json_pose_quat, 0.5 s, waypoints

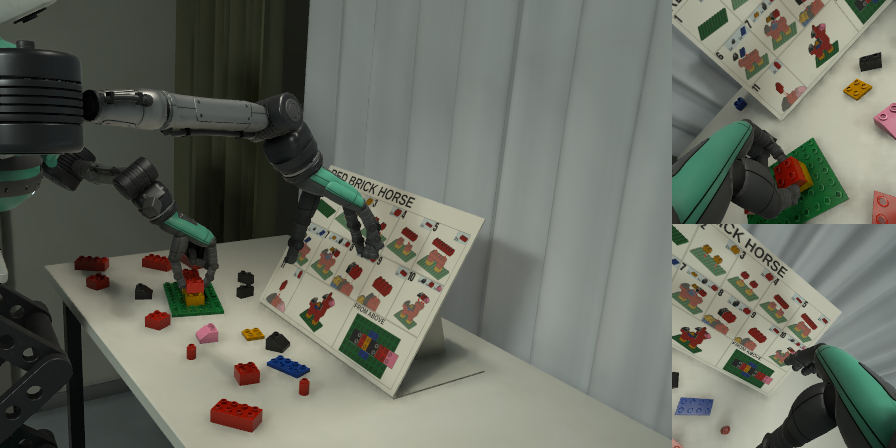R 474 -365 219, 0 0 -100, 100 0 0, 96, tips 15 -12 123, 21 106 124, 4 106 125, -13 107 122, -28 104 102. L 401 9 51, -1 0 -100, -98 17 1, 15, tips 15 -26 124, 15 -67 125, 7 -45 63, -10 -43 56, -22 -42 50. Camera -11 -1219 537, 48 83 -27, 87 -49 6
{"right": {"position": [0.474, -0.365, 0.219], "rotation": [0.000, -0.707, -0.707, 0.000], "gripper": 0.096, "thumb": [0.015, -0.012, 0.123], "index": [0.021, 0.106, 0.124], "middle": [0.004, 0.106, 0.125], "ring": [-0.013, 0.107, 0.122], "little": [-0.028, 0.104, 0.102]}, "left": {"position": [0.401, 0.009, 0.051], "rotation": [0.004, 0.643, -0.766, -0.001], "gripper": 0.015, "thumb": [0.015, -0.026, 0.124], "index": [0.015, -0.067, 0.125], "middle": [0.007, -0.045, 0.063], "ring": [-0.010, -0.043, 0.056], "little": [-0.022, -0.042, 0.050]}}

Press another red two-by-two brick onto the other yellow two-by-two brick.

{"right": {"position": [0.474, -0.365, 0.220]}, "left": {"position": [0.404, 0.010, 0.045], "rotation": [0.003, 0.640, -0.769, 0.004], "gripper": 0.000, "thumb": [0.016, -0.043, 0.120], "index": [0.018, -0.049, 0.120], "middle": [0.007, -0.044, 0.064], "little": [-0.021, -0.041, 0.051]}}
